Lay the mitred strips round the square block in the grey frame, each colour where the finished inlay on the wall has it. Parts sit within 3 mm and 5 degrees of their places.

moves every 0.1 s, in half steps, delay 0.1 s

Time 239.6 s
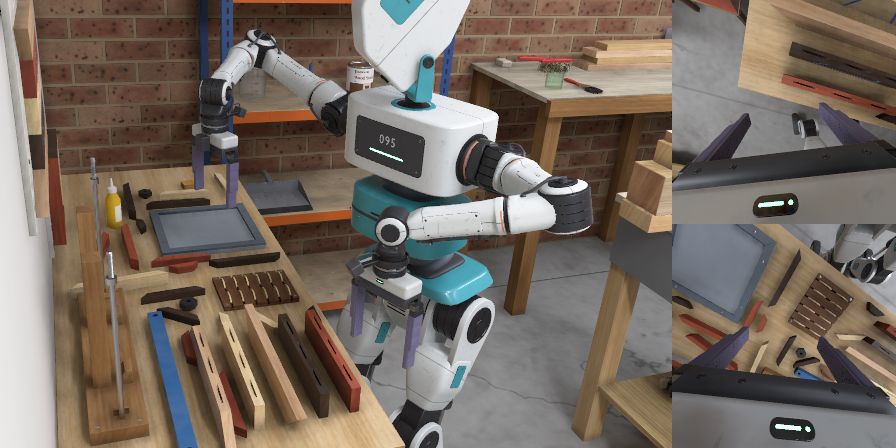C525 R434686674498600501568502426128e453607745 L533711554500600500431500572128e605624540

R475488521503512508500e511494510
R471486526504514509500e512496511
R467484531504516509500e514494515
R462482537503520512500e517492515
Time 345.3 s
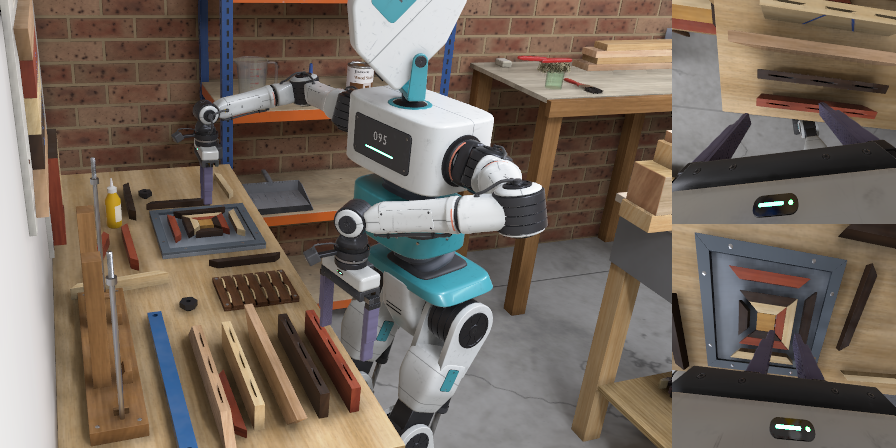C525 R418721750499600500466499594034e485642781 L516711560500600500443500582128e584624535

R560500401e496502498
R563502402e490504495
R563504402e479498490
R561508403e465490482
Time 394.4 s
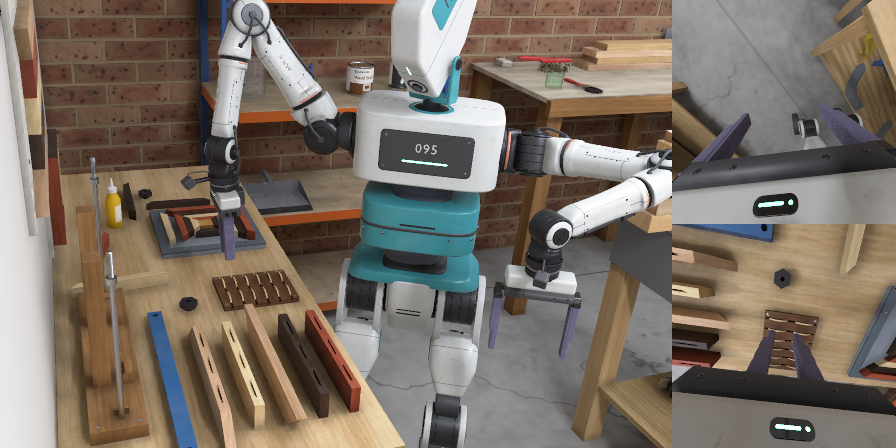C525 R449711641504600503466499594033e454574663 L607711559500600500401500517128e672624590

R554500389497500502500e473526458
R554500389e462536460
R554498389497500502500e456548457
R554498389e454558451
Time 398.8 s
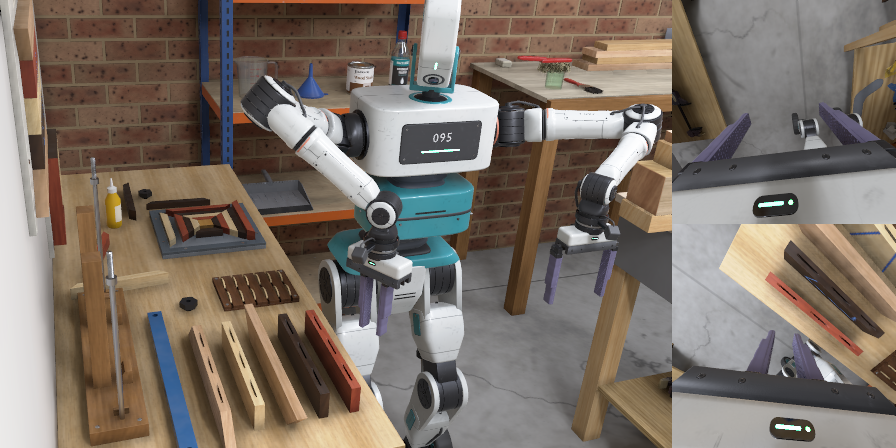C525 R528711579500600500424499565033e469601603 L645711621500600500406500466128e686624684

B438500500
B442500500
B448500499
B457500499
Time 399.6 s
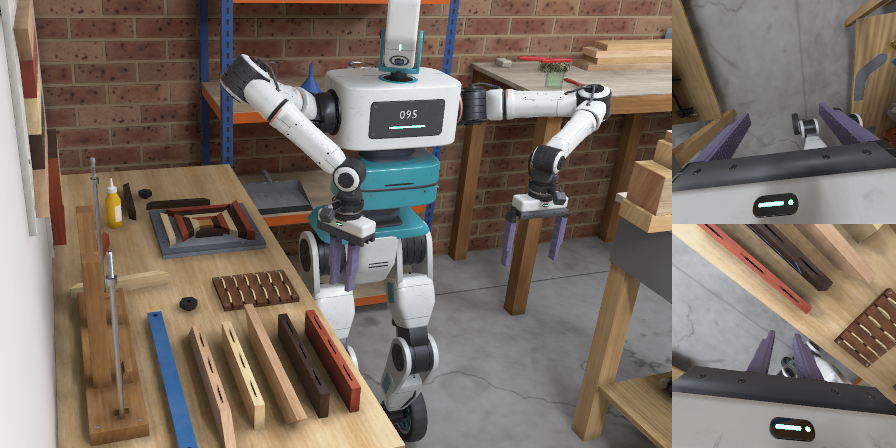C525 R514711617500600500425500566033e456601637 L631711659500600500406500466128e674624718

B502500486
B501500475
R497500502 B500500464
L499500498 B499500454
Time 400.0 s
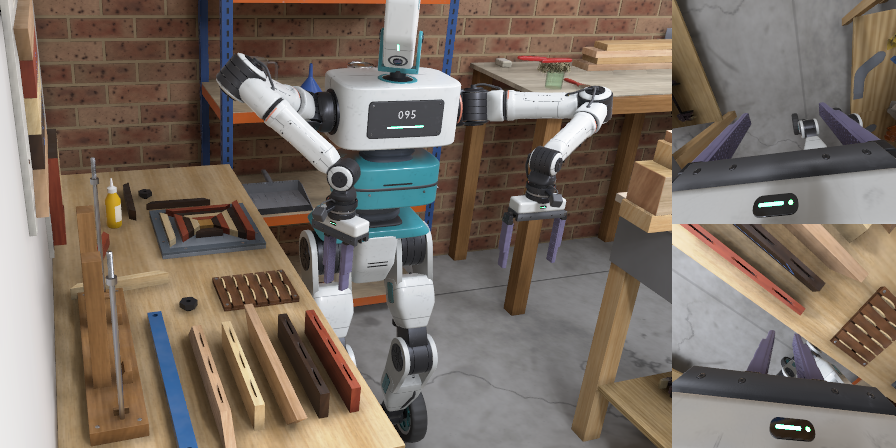C525 R510711617500600500427500569033e453601640 L629711654500600500405500470128e673624712

B499500446
B499500439
B500500433
B500500428
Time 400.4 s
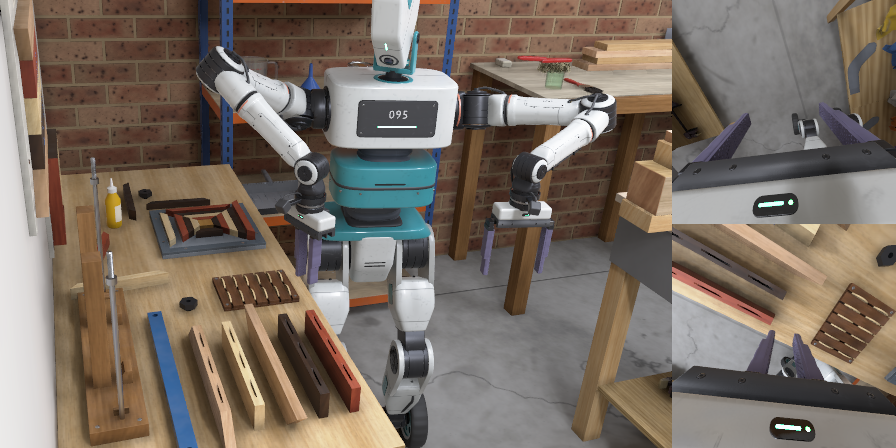C525 R489711625500600500441500581033e435601661 L613711639500600500401500488128e666624684

R498500501 L497500499 B500500424
B500500422
B500500422
B500500424
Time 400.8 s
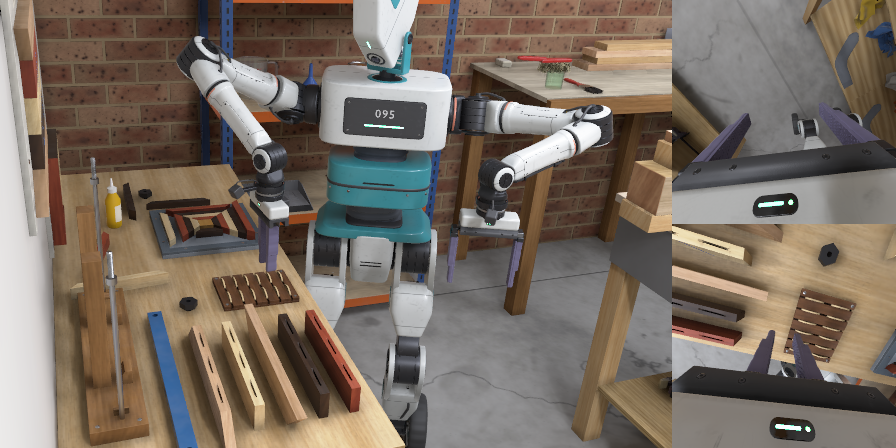C525 R468711638500600500459500591033e424601681 L592711626500600500400500509128e655624662

B500500427
B500500432
B500500438
B500500445
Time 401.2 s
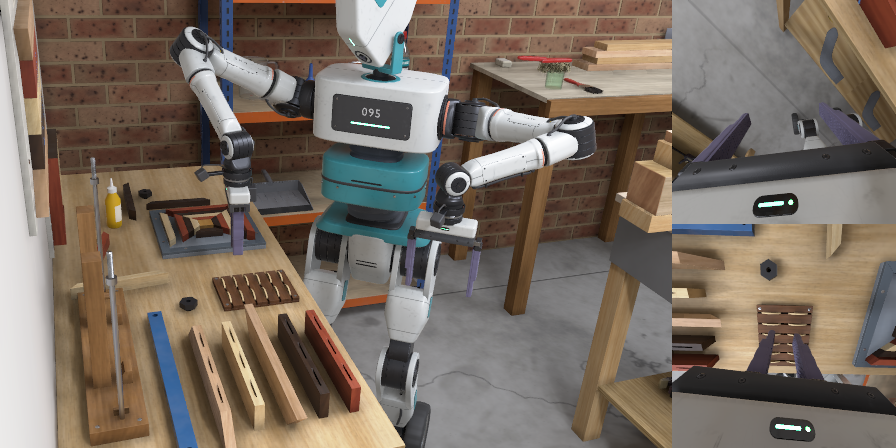C525 R449711656500600500480500598033e416601708 L567711617500600500405500531128e636624638

L502500499 B500500453
R501500497 B500500463
L503500501 B500500473
B500500484
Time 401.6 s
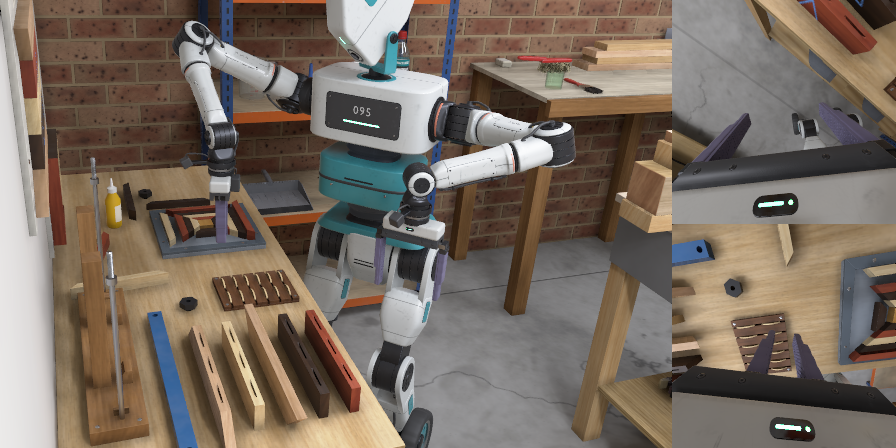C525 R438711670500600500495500600033e414601726 L550711614500600500411500545128e622624624

R502500499 L503500501
hold
hold
hold
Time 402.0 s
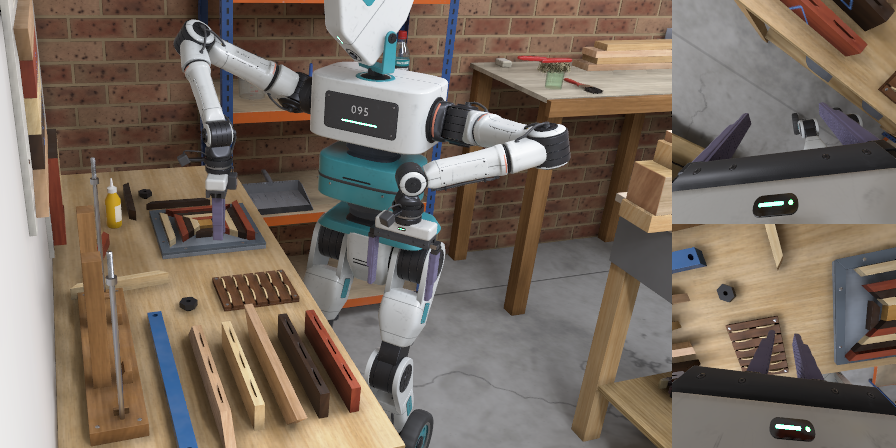C525 R437711673500600500498500600033e414601729 L547711614500600500412500547128e619624623

hold
R495500510500496500500
R486500523500490500500
R469502551500478500500
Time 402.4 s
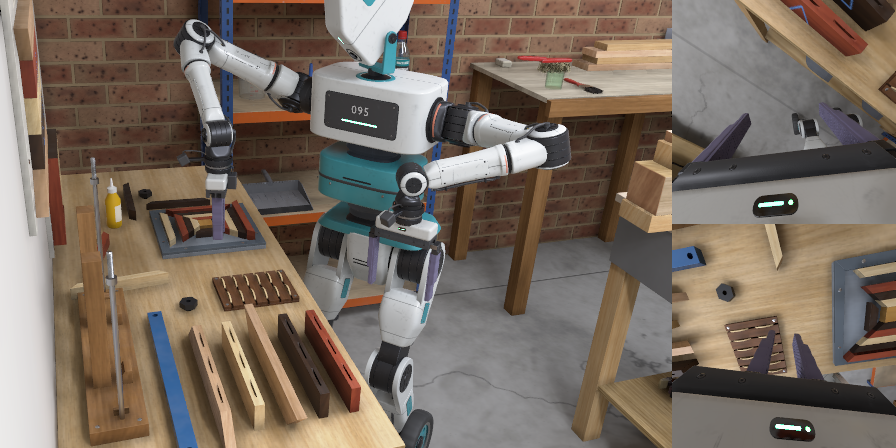C525 R436711674500600500496500600033e414601730 L547711614500600500412500547128e619624623

R454504575500466500500
R444506591500460500500
R441508593500458500500
R449508579500464500500e492554617
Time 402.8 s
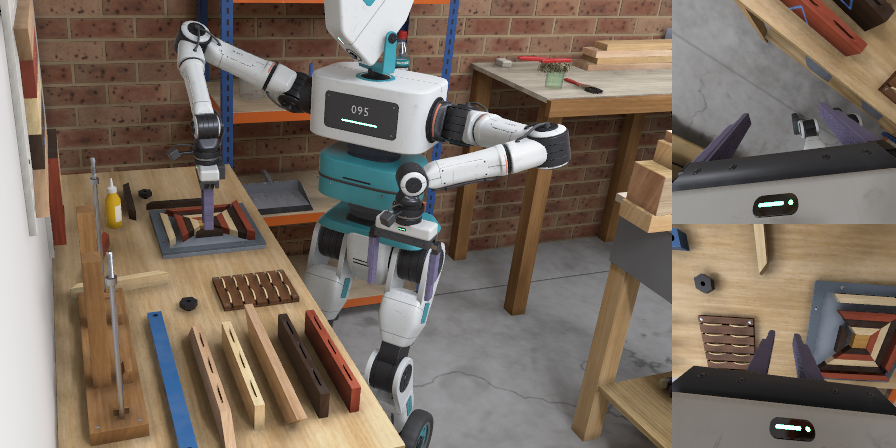C525 R426712691500600500470500595033e409605750 L547711614500600500412500547128e619624623

R458506563501470502500e499560594
R459504558504474502500
R462506551503476501500e511554572
R468506542501480502500e515512545
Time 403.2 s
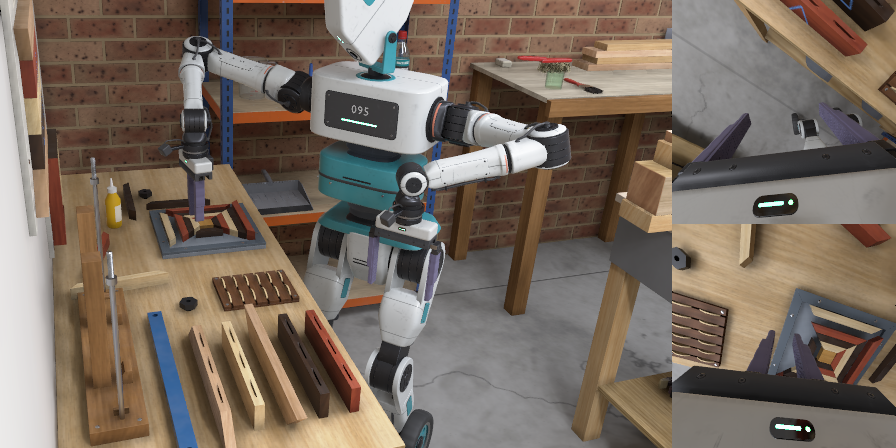C525 R416714705501600500449501586033e408619773 L547711614500600500412500547128e619624623

R470504538501482502500e518458517
R471504540503482501500e519436504
R470504541501484502500e522444507
R456506553501476502500e525448513
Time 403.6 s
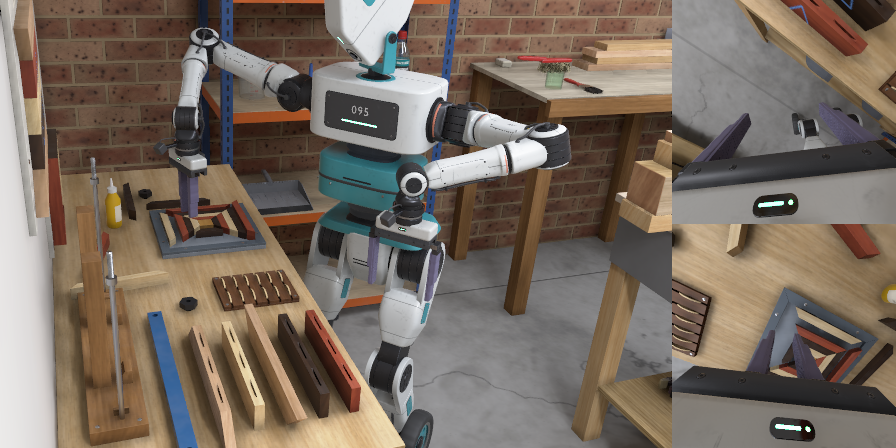C525 R409715714500600500436500577033e414612780 L547711614500600500412500547128e619624623

R439510571500464500500
R427512583500458500500
R422512586500456500500
R421514584500456500500
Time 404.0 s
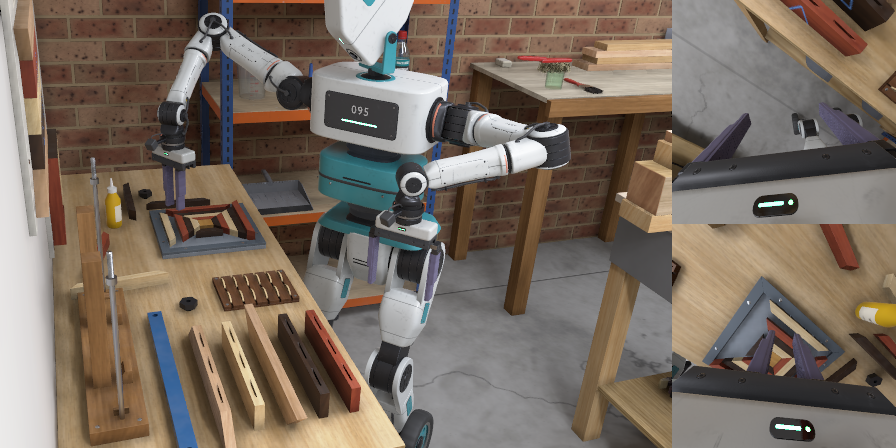C525 R394718731500600499417501555033e420604785 L547711614500600500412500547128e619624622

R419514581501454502500
R418514579503454501500
R417516578503454501500
R415516574501456502500
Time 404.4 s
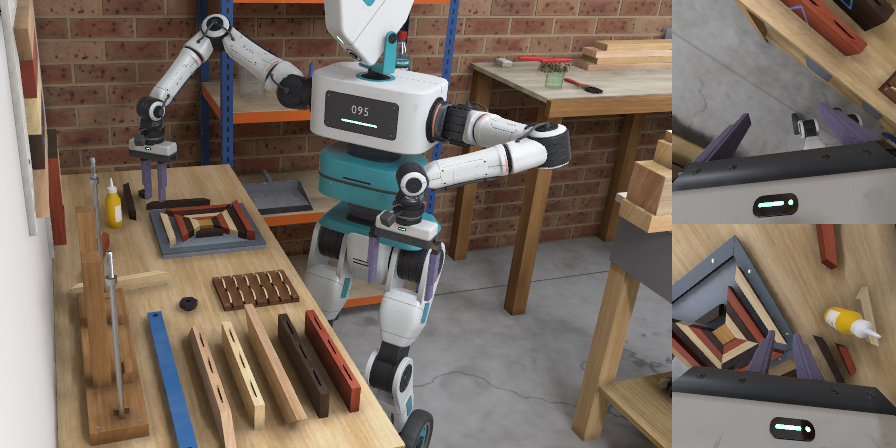C525 R376721749501600500403501525033e420608789 L547711614500600500412500547128e619624623

R414516573501456502500
R413516571501454502500
R409516569501454502500
R409516566501456502500
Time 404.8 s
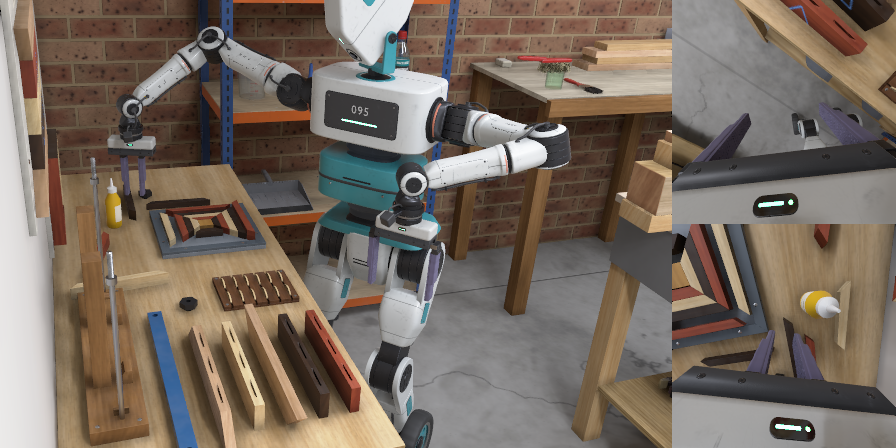C525 R359724763500600500400500495033e418615790 L547711614500600500412500547128e619624623

R413516561501460502500
R434512545501468502500
R460508526501480502500
R480502513
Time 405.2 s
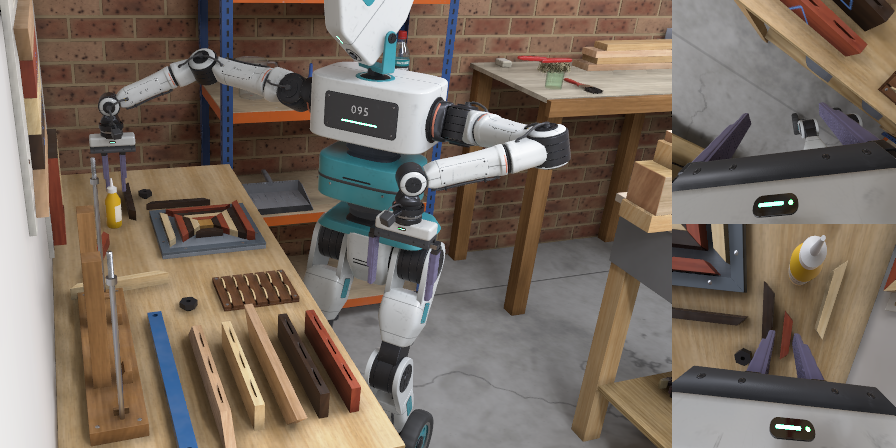C525 R343727774501600499405501469033e412630786 L547711614500600500412500547128e619624623

R493500504501498502500
hold
hold
R500500500507500503495
R500500500515500505500
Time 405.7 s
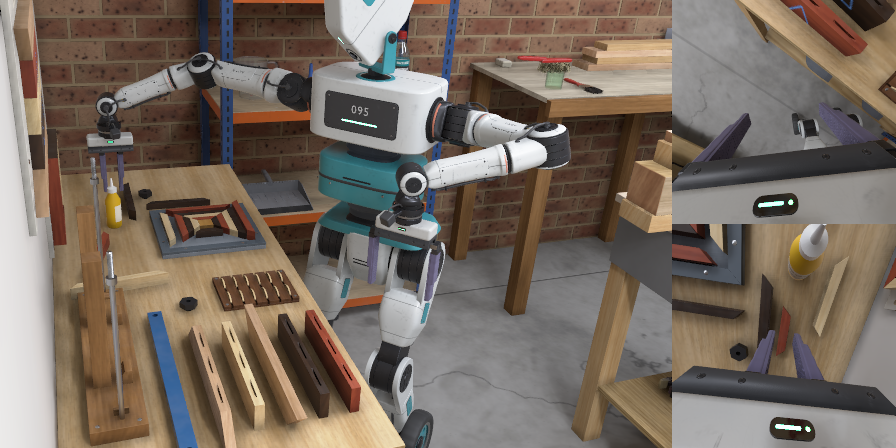C525 R342727775500600500405500467033e411633784 L547711614500600500412500547128e619624622

R500500500520500506500
R500502500523500509500
R501514502516500506500
R499528503507500503500
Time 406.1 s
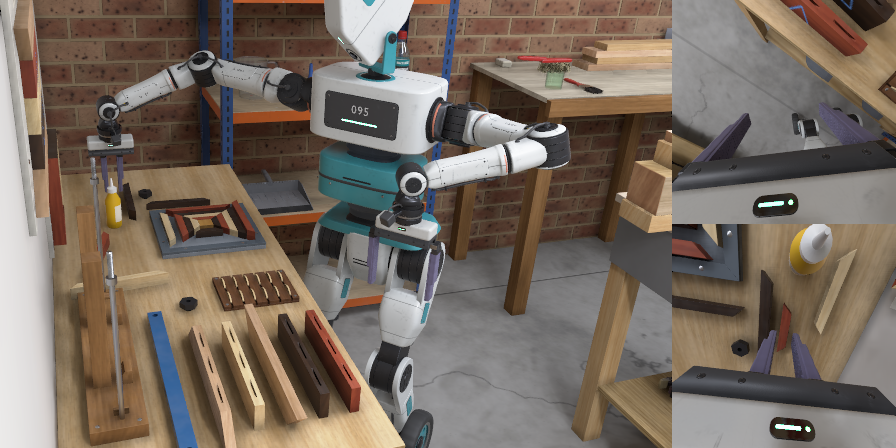C525 R342728775495599515406500467028e411632785 L547711614500600500412500547128e619624622

R497542507
R497546507
R499540506
R499528503500500500471
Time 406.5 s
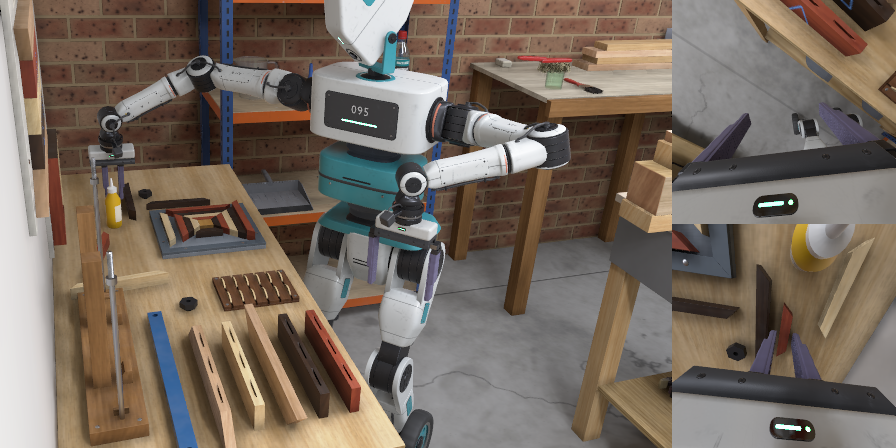C525 R341736776494598516405500467028e410637783 L547711614500600500412500547128e619624622

R499516503
hold
R500502500
hold
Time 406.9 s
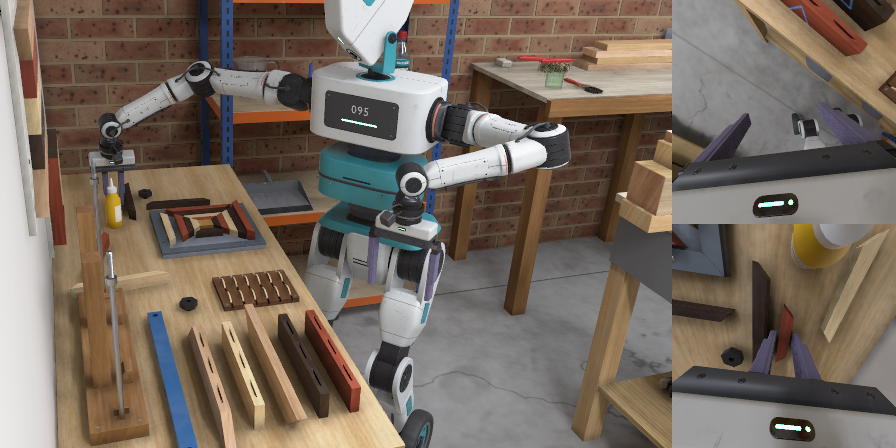C525 R341739777494598516405500467028e410639782 L547711614500600500412500547128e619624622

hold
hold
hold
hold
hold
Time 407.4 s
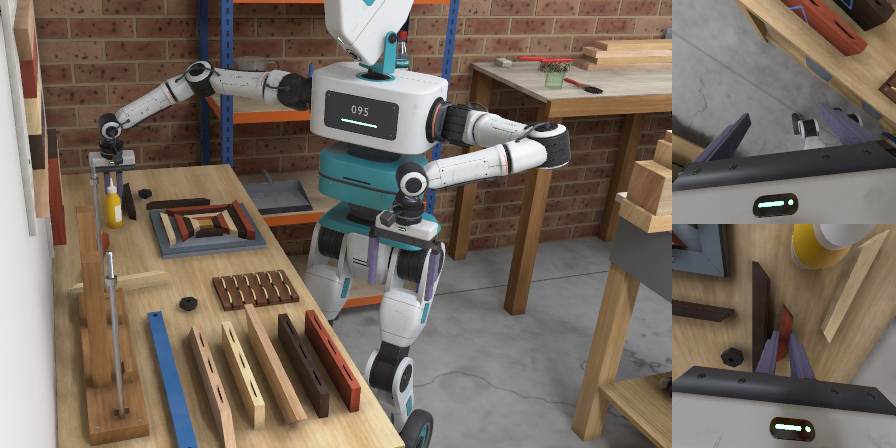C525 R341739777494598517405500467018e410639782 L547711614500600500412500547128e619624622

hold
R500488500
R502472499500502500500
R510452493500506500500
R523440485500514500500
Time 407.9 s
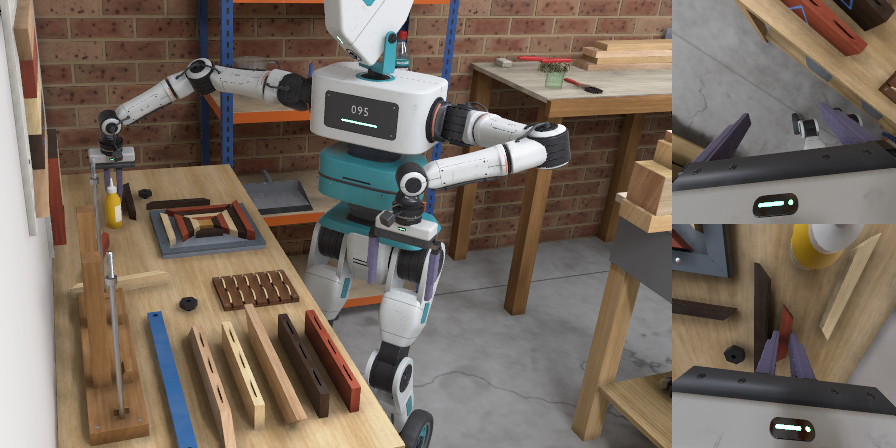C525 R342735776494598517405500469018e410637783 L547711614500600500412500547128e619624622

R554436465500528500500
R582440447500542500500
R598458439501552497500
R602478434499556498500e516466514
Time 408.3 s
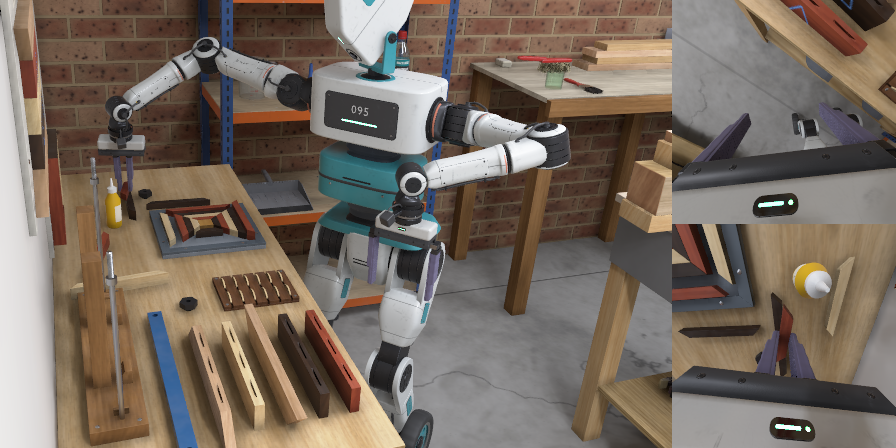C525 R358721766499598518400499498018e415620788 L547711614500600500412500547128e619624622

R604494433499556498500
R606500431499556498500
R606502431499558498500
R606502431499558498500
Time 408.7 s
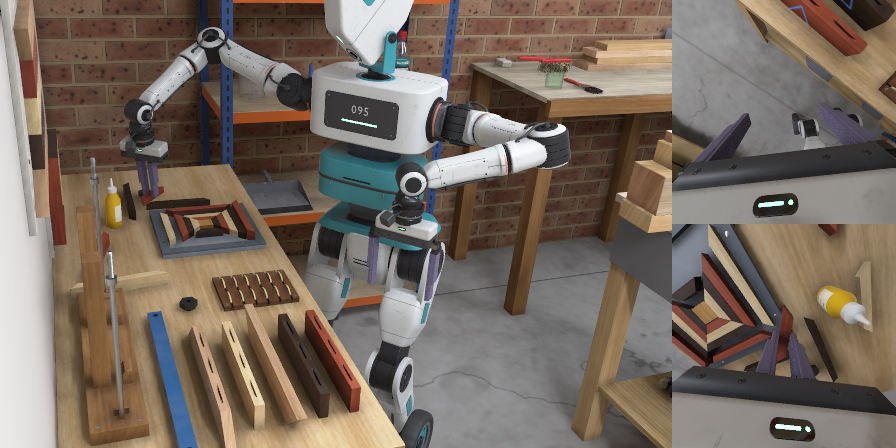C525 R381721751506598517408499539018e417615789 L547711614500600500412500547128e619624622

R604502433499556498500
R604504433499556498500
R606508431499558498500
R604510433499558498500
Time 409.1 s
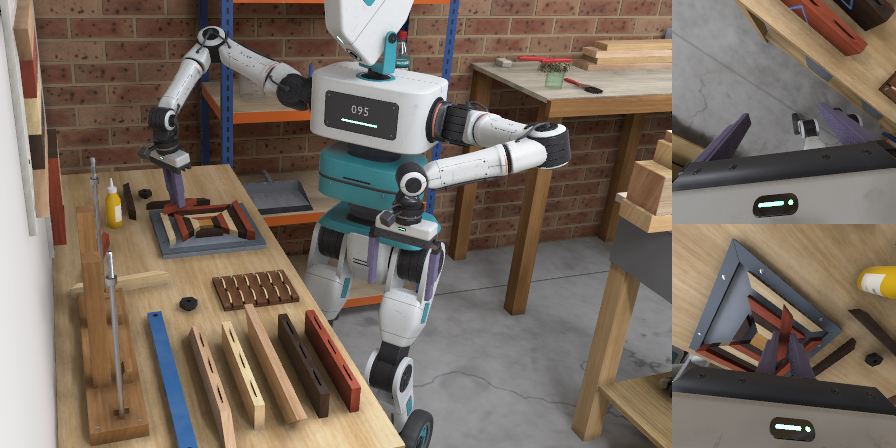C525 R401721738511598513429499570018e417615789 L547711614500600500412500547128e619624622

R599510436499554498500
R591510441499550498500
R564508459500536500500
R534504478500520500500
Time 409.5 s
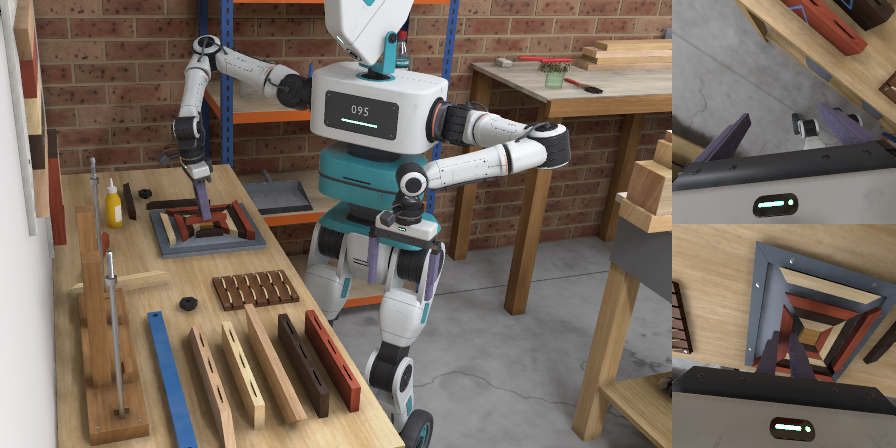C525 R422723725516598508460499592018e414621786 L547711614500600500412500547128e619624622

R513502491
R504502495
hold
hold
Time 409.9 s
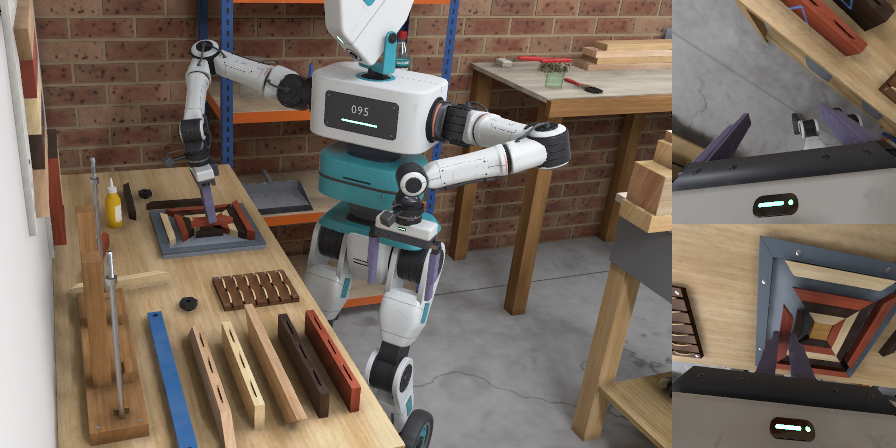C525 R424724723516598507465499594018e413624785 L547711614500600500412500547128e619624622

hold
R496514505498502501500
R494528509498504501500
R494536509
R496538505
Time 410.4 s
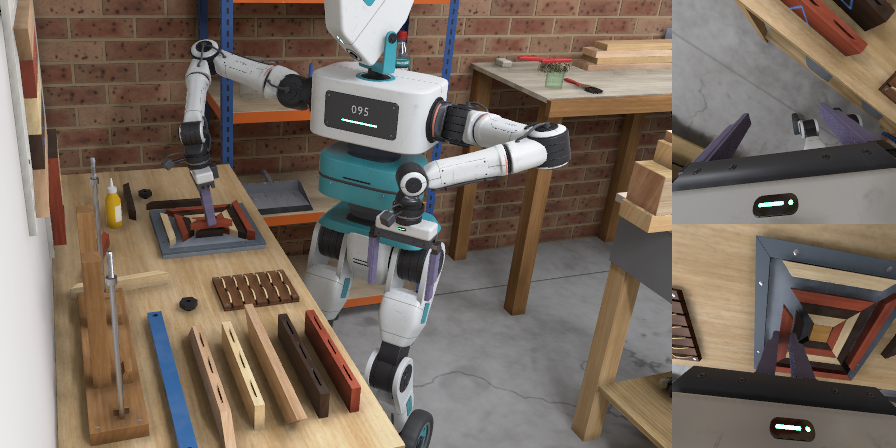C525 R424727724516599506467500594018e413624785 L547711614500600500412500547128e619624622

R496528512
R491514523
R490504525
R492500524
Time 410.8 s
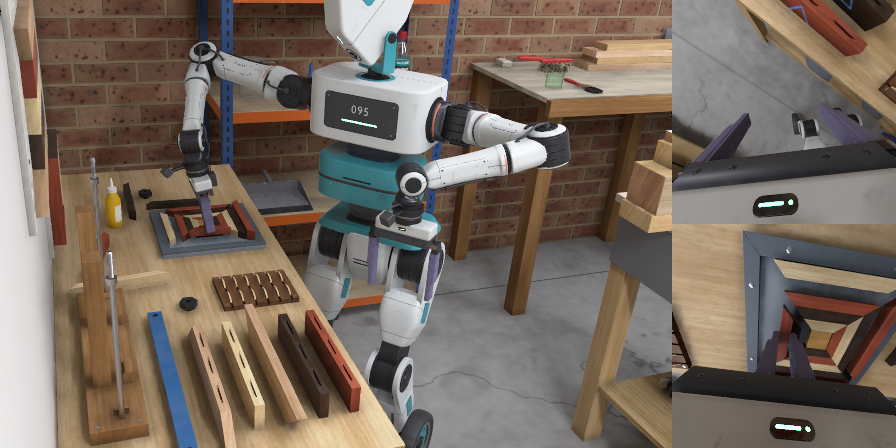C525 R422733727516599506467500594018e413623785 L547711614500600500412500547128e619624622

R495500518
R499500506
R505500490
R508502476
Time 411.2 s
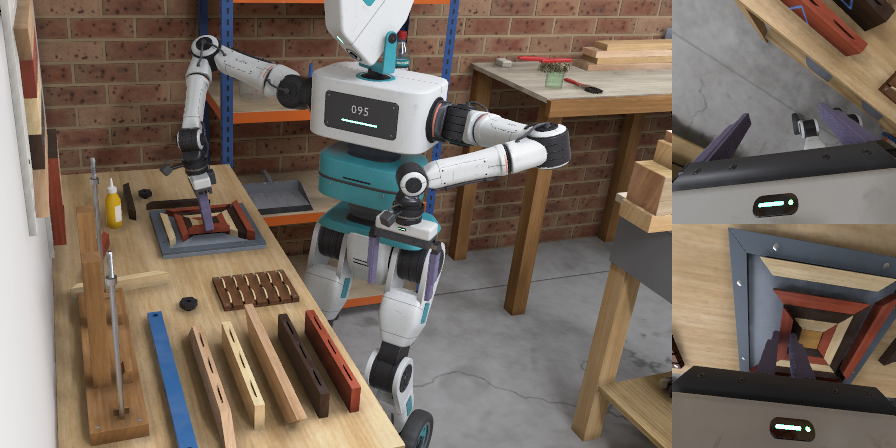C525 R421733730516599506467500594018e413622786 L547711614500600500412500547128e619624622

R508510476
R505518482499500498516
R503516491
R501508497
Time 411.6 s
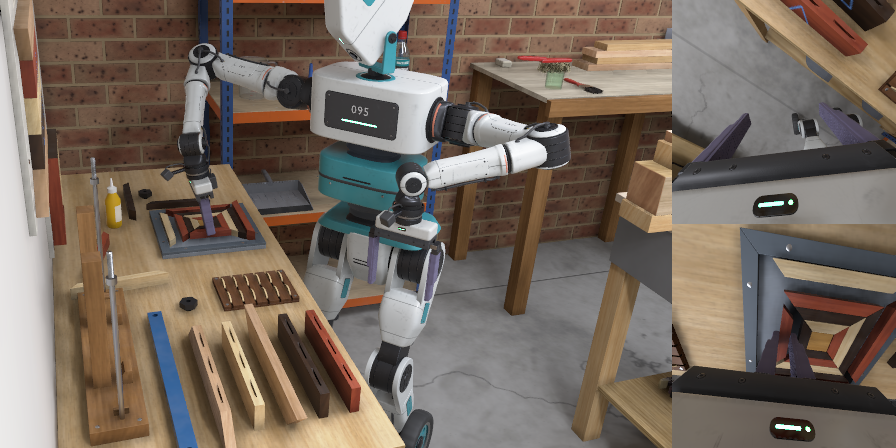C525 R423735726516598506467500594018e412627784 L547711614500600500412500547128e619624622

hold
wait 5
R502500499
hold
hold
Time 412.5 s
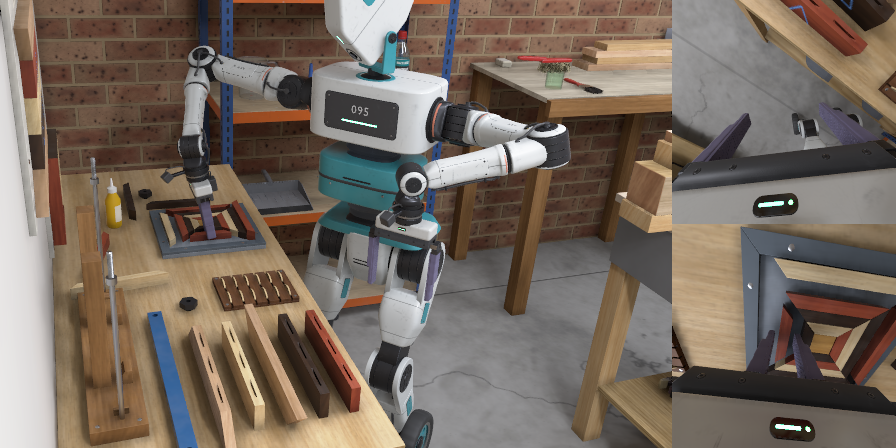C525 R423736725517598505467500594034e412628784 L547711614500600500412500547128e619624622

hold
R500488500
R498474501501502502500
R491456508501506502500
R480444518498514501500
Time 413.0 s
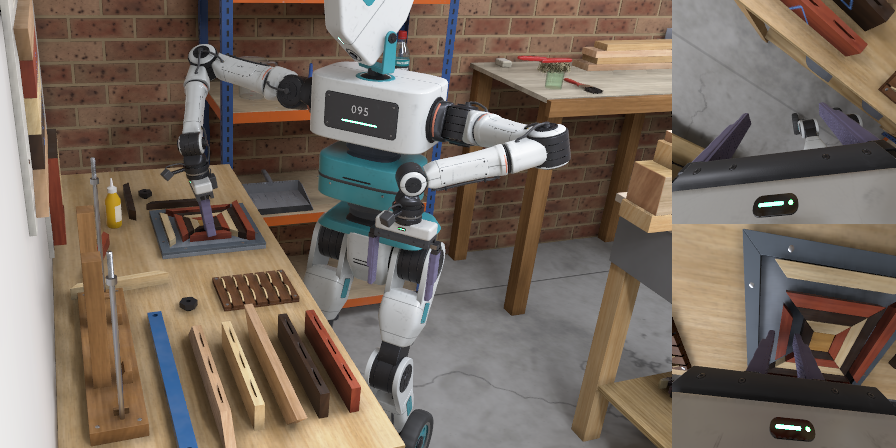C525 R423734725516599505467500594034e412626785 L547711614500600500412500547128e619624622

R455442537499528503500e536418527
R432450556499544503500e548422533
R417470566499554506500e545436526
R410490570500556507500e533460517
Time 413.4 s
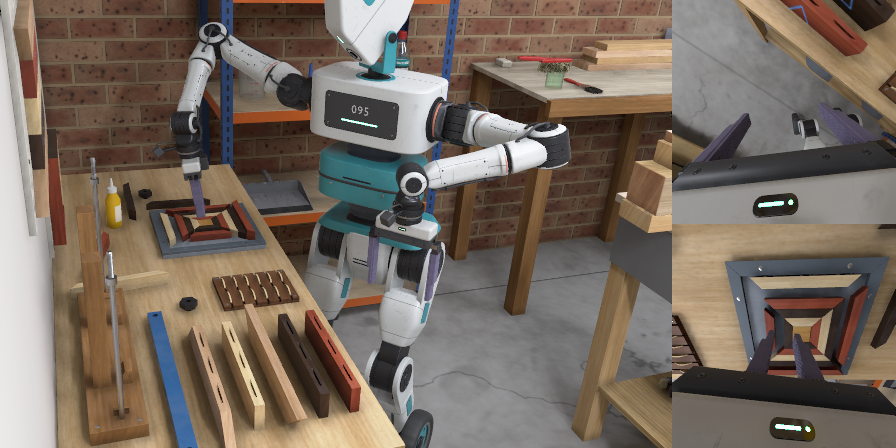C525 R413722733515599502488500599034e420610790 L547711614500600500412500547128e619624622

R408500571502556506500
R409500573503556505500
R411500572503556505500
R411500572504556507500
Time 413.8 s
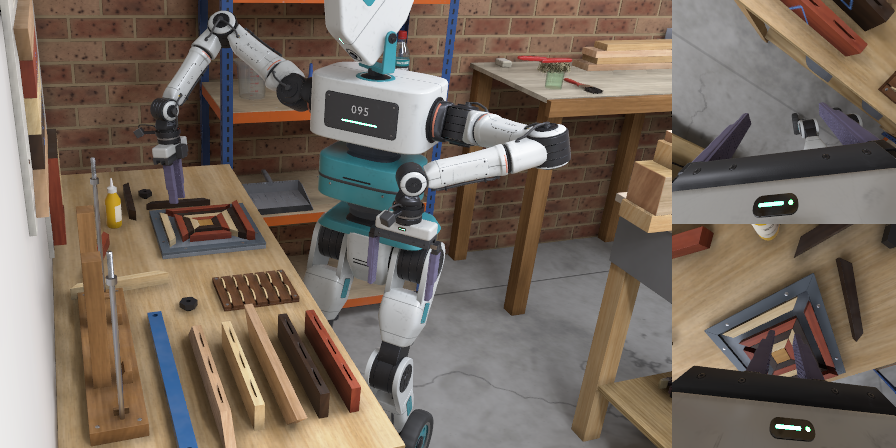C525 R394720749510599496531500595034e425604793 L547711614500600500412500547128e619624622

R409504573504556507500
R409506573504556507500
R410512570506556506500
R410516570505556504500
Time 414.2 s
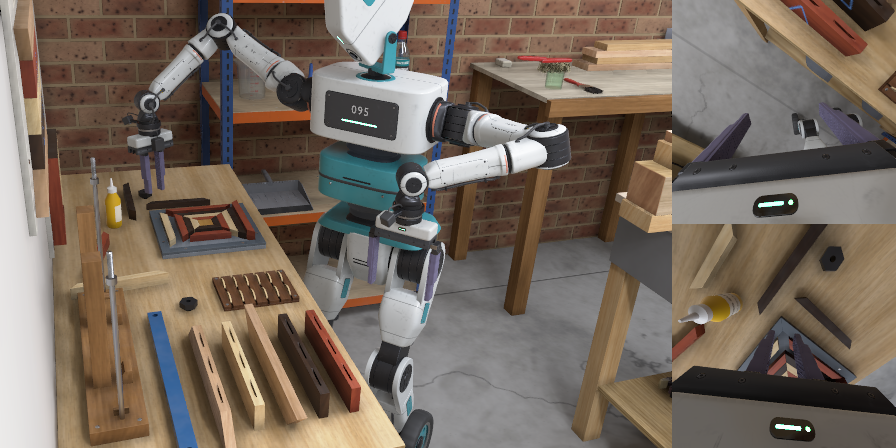C525 R371721767504600496572500569034e422609792 L547711614500600500412500547128e619624623

R413518568505554504500e473552491
R422516563507548503500
R446512545507534503500
R470508524504520502500
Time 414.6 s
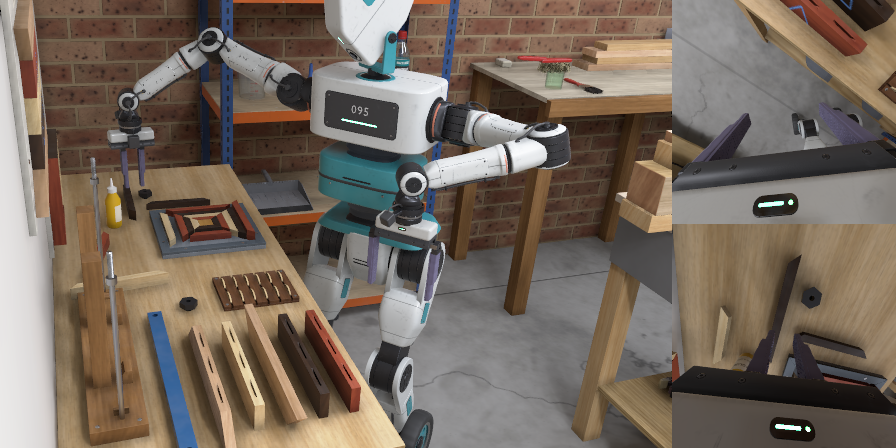C525 R355724779501600498591500540034e417618791 L547711614500600500412500547128e619624623

R487502509
hold
R500500500501500502500
hold
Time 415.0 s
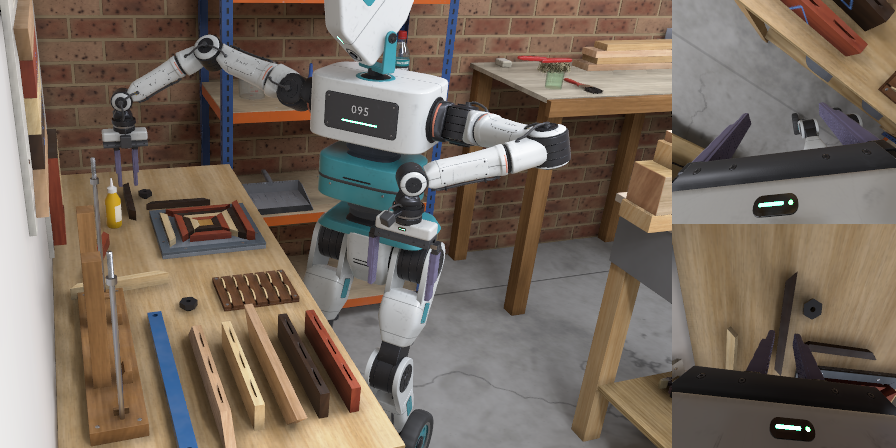C525 R351725783501600499595500532034e416621789 L547711614500600500412500547128e619624622

hold
R500512500
R499528498500498500500
R501540497
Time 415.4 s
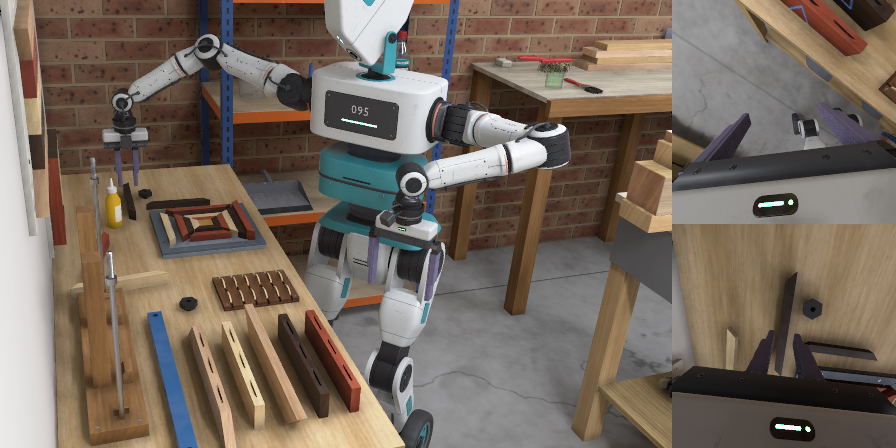C525 R351726783500600500595500532034e416621789 L547711614500600500412500547128e619624622

R502544499
R500536500
R500526500501500502466
R500514500
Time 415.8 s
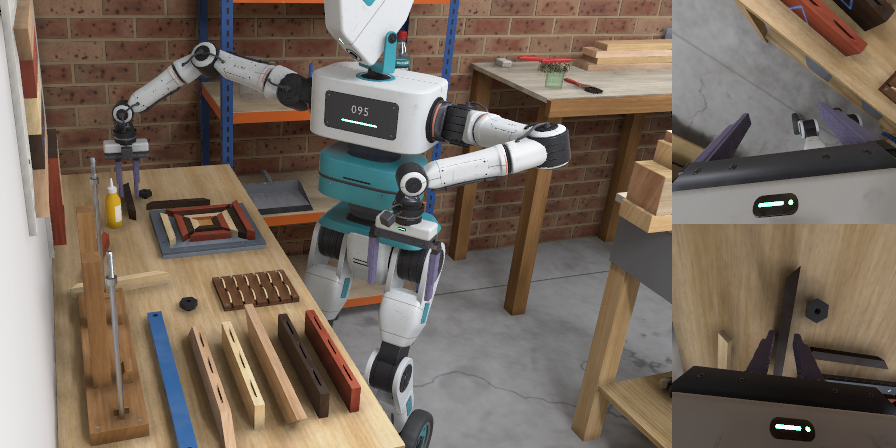C525 R351735782500600500595500533034e414626788 L547711614500600500412500547128e619624622

R500506500
hold
hold
hold
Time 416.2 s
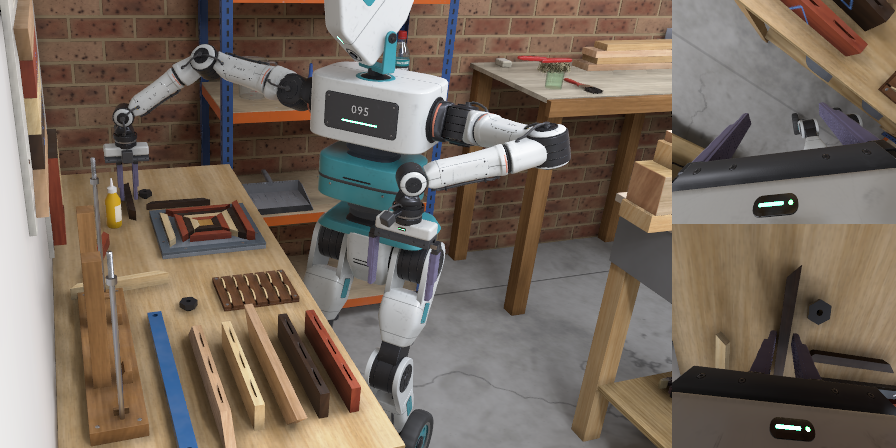C525 R351737782499600500595501533019e413627787 L547711614500600500412500547128e619624622

hold
hold
R500488500
R502472499
R507454500500492500500
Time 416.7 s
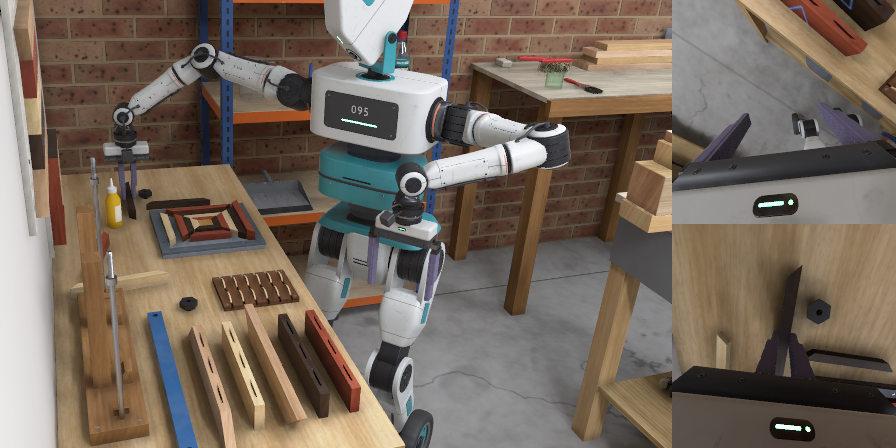C525 R351734782499600500595501533019e414625788 L547711614500600500412500547128e619624622

R513442499499482498500
R530440495499464498500
R548448493500444500500
R557470492500432500500e536452527
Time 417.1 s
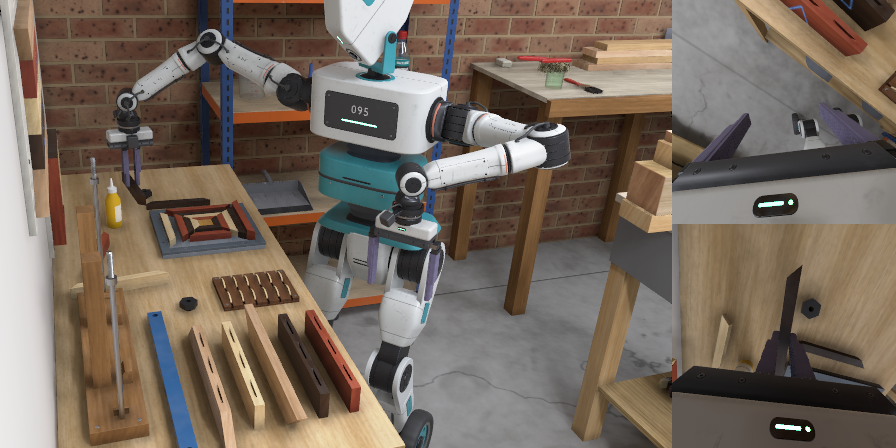C525 R357722781499600500582500557019e420613792 L547711614500600500412500547128e619624622

R559488488499428498500e530470524
R556498483499428498500e527476520
R556500480500428500500e525478517
R556500476500428500500e524482515
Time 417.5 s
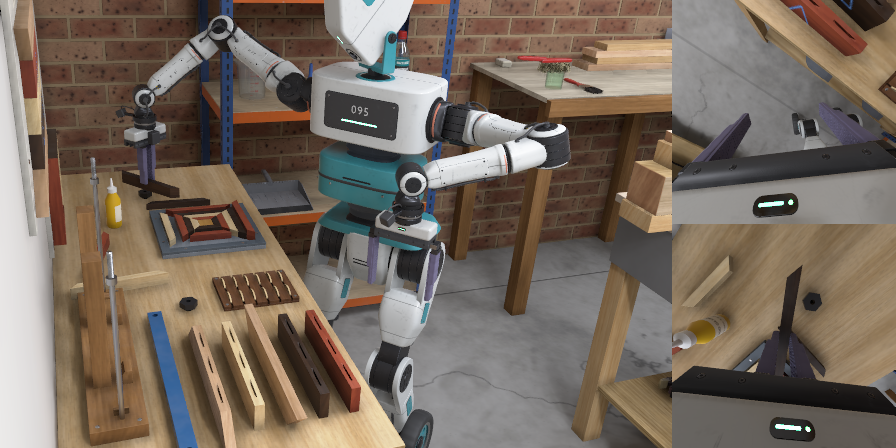C525 R368721779499600500546500589019e425608795 L547711614500600500412500547128e619624622

R554500472499428498500
R550500467501428497500
R545500463500428500500
R542500458500428500500
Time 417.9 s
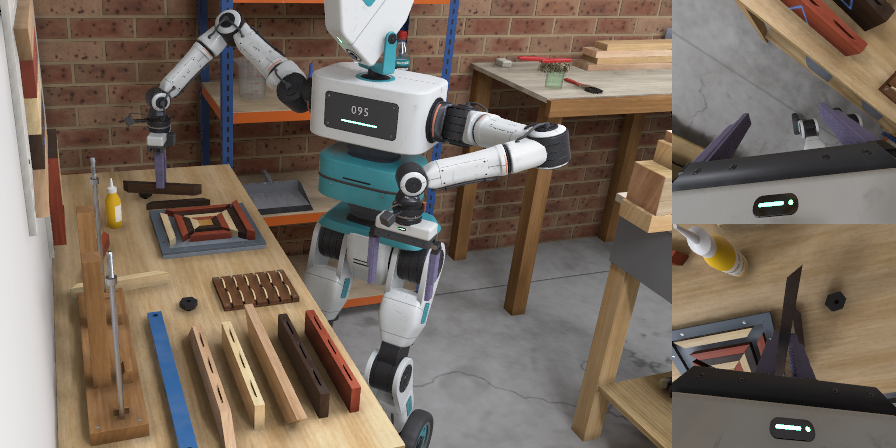C525 R380721772500600500492500600019e430604798 L547711614500600500412500547128e619624623

R539498453500428500500
R532498450499428498500
R526500448499428498500
R521502444499428498500e486520500
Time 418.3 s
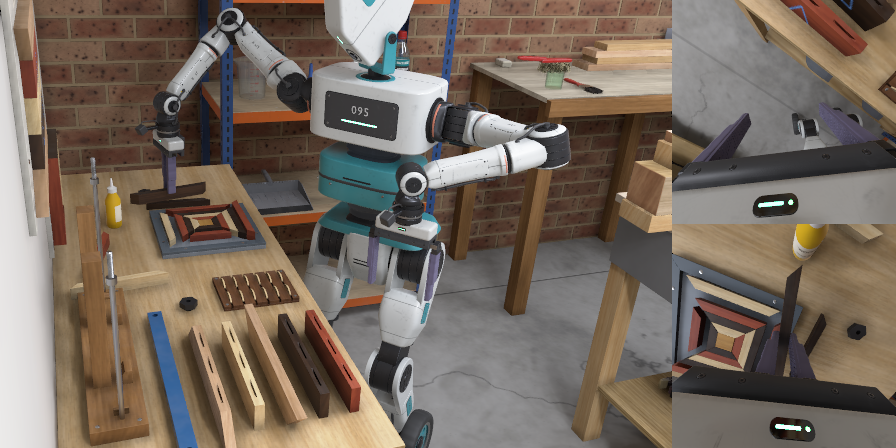C525 R388721762500600500440500580019e431603798 L547711614500600500412500547128e619624623

R517500441500428500500e483526499
R510498439500428500500e478526493
R507500441500428500500
R502500441500428500500
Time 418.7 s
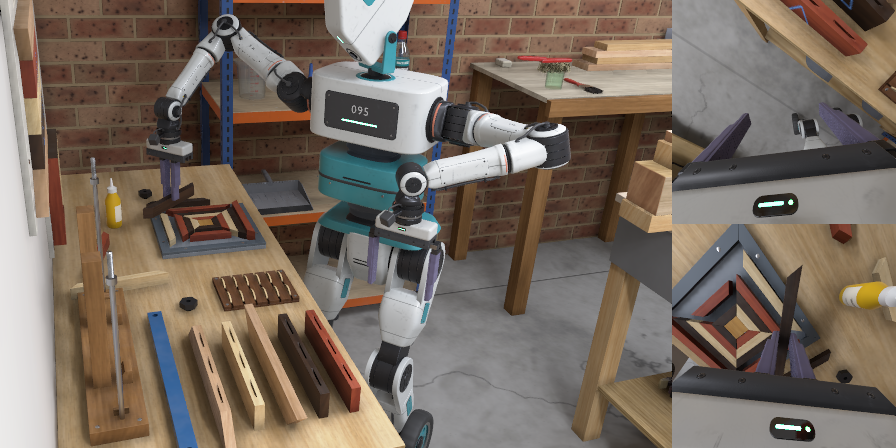C525 R391721749500600500407500536019e427607798 L547711614500600500412500547128e619624622

R498500442500428500500
R495500444499430498500
R494500447497438499500
R495498463498458501500
